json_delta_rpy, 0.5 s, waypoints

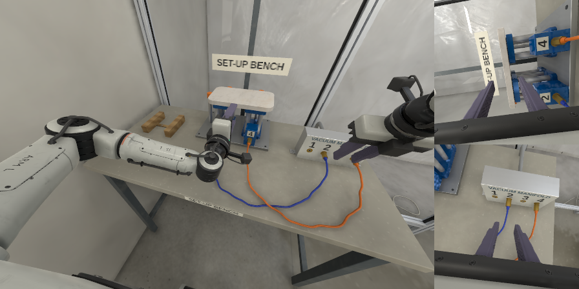R 532 -283 960, 42 -4 -91, -6 -100 2, 36. L 630 76 997, 100 -7 1, 1 0 -100, 58. Camera 152 20 1270, 73 18 -66, 24 -97 0

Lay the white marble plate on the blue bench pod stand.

{"done": true}
